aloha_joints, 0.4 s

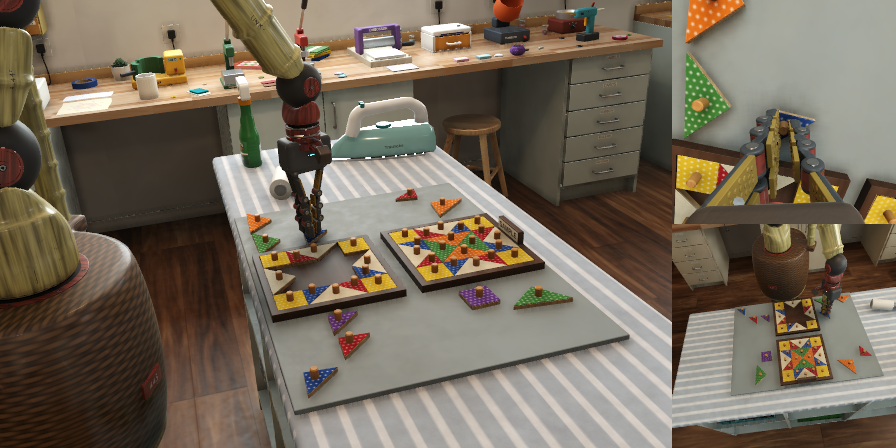R joints -47 15 36 95 0 34 -83, 387 386 41, 0 -1 -100, 76 65 -1, 9. Torso joints 247. Base. Camera 684 -797 597, -19 89 -42, 98 17 -7
[-0.826, 0.263, 0.630, 1.661, -0.008, 0.589, -1.440, 0.07, 0.247, 0.000, 0.000, 0.000]

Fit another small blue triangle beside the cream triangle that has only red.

[-0.821, 0.213, 0.601, 1.678, -0.007, 0.651, -1.376, 0.00, 0.247, 0.000, 0.000, 0.000]
